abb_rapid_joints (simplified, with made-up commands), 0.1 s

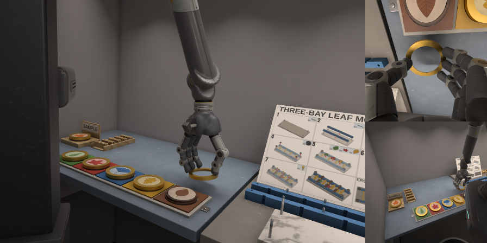R joints 73 45 -7 115 -5 20 -117, 131 -485 73, -8 -7 -99, 82 56 -10, 64, tips 0 -42 175, 30 41 178, 0 45 178, -30 38 178. Torso joints 921. Base. Camera -583 -176 358, 94 -30 -19, -29 -95 7
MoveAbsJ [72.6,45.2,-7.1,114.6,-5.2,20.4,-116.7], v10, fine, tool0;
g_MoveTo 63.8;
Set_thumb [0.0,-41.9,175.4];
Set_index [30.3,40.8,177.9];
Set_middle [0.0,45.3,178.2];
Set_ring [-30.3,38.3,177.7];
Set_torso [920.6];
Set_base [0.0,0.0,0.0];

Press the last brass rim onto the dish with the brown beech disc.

MoveAbsJ [73.2,42.0,-8.8,124.2,-5.0,13.1,-115.4], v400, fine, tool0;
g_MoveTo 48.9;
Set_thumb [0.0,-23.6,171.5];
Set_index [30.3,32.6,176.3];
Set_middle [0.0,31.2,176.0];
Set_ring [-30.3,31.9,176.3];
Set_base [-0.1,0.0,0.0];
